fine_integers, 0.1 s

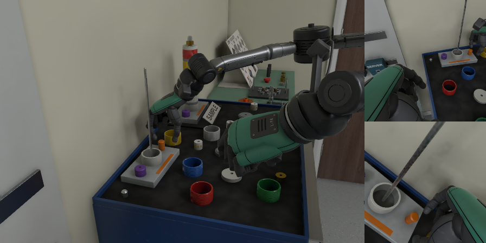R 680 -25 51, 0 0 -100, 100 2 0, 28, tips 15 18 124, 15 76 125, 7 45 68, -10 40 60, -22 40 54. L 430 245 172, 6 -49 -87, -99 -13 0, 40, tips 15 -9 125, 15 -85 125, 6 -43 74, -10 -40 66, -21 -39 60. Base. Camera 399 733 461, 26 -87 -41, -96 -28 -3
68038,-2539,5080,22035,22379,-45,2793,1470,1759,12448,1460,7599,12528,676,4504,6776,-1010,4037,5998,-2166,3994,5416,43022,24537,17189,20605,-18124,5492,4006,1519,-888,12454,1496,-8450,12528,624,-4339,7430,-1006,-4016,6621,-2105,-3876,5995,0,0,0

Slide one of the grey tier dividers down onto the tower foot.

65660,-4867,6243,22306,23070,828,4806,1473,345,12420,1472,9001,12506,576,4399,7284,-1011,3996,6456,-2125,3912,5837,43006,24487,17204,20614,-18129,5486,3955,1581,-931,12367,1529,-8439,12526,626,-4323,7410,-1017,-4046,6556,-2074,-3867,6002,1,-8,-1
